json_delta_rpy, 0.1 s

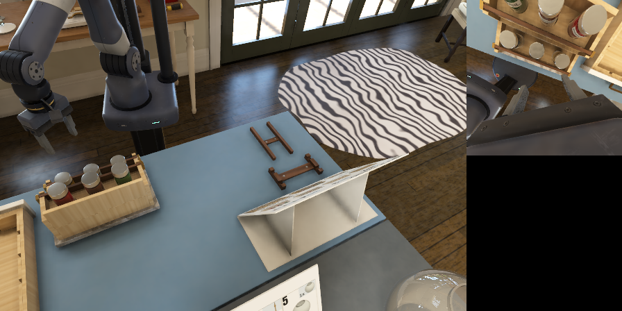R 413 -150 219, 1 1 -100, 80 -60 0, 70. Base. Camera 1051 166 820, -63 18 -75, 21 98 5

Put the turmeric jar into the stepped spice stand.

{}
